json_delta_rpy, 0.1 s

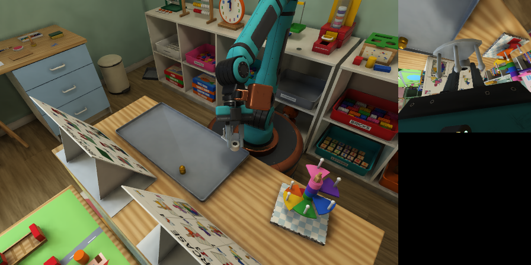R 512 -194 147, 62 0 -78, -2 100 -1, 26. Camera 1015 -282 688, -72 -3 -69, 1 100 -6

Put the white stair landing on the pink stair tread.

{"arm": {"position": {"x": 16.8, "y": 18.9, "z": 13.2}, "rotation": {"roll": 0.0, "pitch": -0.2, "yaw": 3.5}, "grip": 0.00}}
